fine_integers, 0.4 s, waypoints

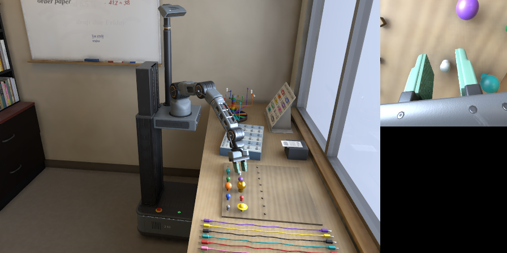R 480 -527 43, 21 -35 -91, -86 -51 0, 32. Base. Camera 423 -1931 896, -14 90 -40, 99 15 1
47967,-52672,4277,25057,-14310,5320,3185,0,0,0

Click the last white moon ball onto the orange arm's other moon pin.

47965,-52675,3149,25058,-14305,5325,3185,0,0,-5
